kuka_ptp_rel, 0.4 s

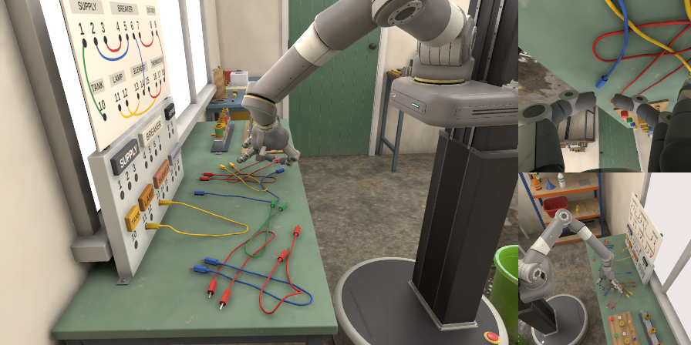R joints -49 70 -56 110 25 51 -6, 504 -102 49, -20 -49 -85, 87 -48 7, 23, tips 0 -24 158, 30 120 161, 0 22 160, -30 124 157. Torso joints 819. Camera 623 925 479, -5 -91 -41, -100 8 -4

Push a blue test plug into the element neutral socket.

PTP_REL {A1 -3.63, A2 -6.37, A3 1.41, A4 3.05, A5 -2.08, A6 -13.57, A7 -9.46}
GRIP(22.1)
SET_index({index_x 0.0, index_y -2.1, index_z 1.7})
